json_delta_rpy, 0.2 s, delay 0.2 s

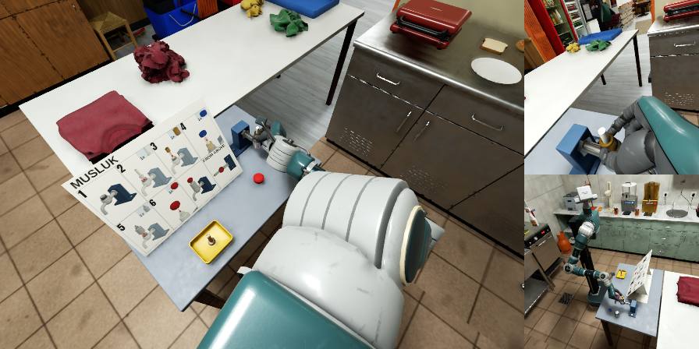R 393 -514 136, 77 -5 -64, -6 -100 0, 8, tips 15 32 124, 15 65 125, 7 45 63, -10 43 56, -22 41 51. Base. Head -57 57. Camera 88 -64 728, 29 -45 -84, -84 -54 0

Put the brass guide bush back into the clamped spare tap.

{"arm": {"grip": 0.17, "thumb": {"thumb_x": 0.0, "thumb_y": -4.8, "thumb_z": 0.1}, "index": {"index_x": 0.2, "index_y": 4.3, "index_z": 0.1}, "middle": {"middle_x": 0.0, "middle_y": 0.7, "middle_z": 1.1}, "ring": {"ring_x": 0.2, "ring_y": -0.2, "ring_z": 1.3}}}
